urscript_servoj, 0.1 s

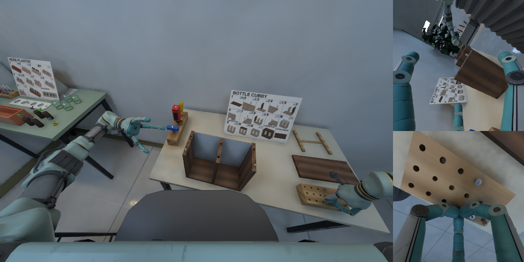R joints 63 90 -110 88 -100 49 -97, 252 -625 58, 0 0 -100, -17 -99 0, 2, tips 0 -8 132, 8 5 132, -8 5 132. L joints 50 39 -52 55 -77 127 95, 479 195 282, -33 -94 0, -82 29 -50, 142, tips 0 82 146, 71 -41 146, -71 -41 147. Torso joints 436. Base. Head 0 49. Camera 103 -1 728, 66 0 -75, 0 -100 0
servoj([1.0989, 1.5709, -1.9250, 1.5281, -1.7529, 0.8619, -1.6909]) # right
rq_move(251) # right
set_thumb([0.000, -0.008, 0.132]) # right
set_index([0.008, 0.005, 0.132]) # right
set_middle([-0.008, 0.005, 0.132]) # right
servoj([0.8734, 0.6850, -0.9039, 0.9571, -1.3432, 2.2098, 1.6628]) # left
rq_move(0) # left
set_thumb([0.000, 0.082, 0.146]) # left
set_index([0.071, -0.041, 0.146]) # left
set_middle([-0.071, -0.041, 0.147]) # left
set_torso([0.436])
set_base([0.000, 0.000, 0.0000])
set_head([0.0014, 0.8515])

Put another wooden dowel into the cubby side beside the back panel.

servoj([1.1478, 1.6509, -1.8455, 1.6134, -1.8367, 1.0144, -1.7145]) # right
rq_move(219) # right
set_thumb([0.000, 0.013, 0.112]) # right
set_index([-0.018, -0.010, 0.101]) # right
set_middle([0.018, -0.010, 0.101]) # right
servoj([0.8728, 0.6859, -0.9035, 0.9584, -1.3428, 2.2095, 1.6629]) # left
set_index([0.071, -0.041, 0.147]) # left
set_base([0.000, 0.000, -0.0001])
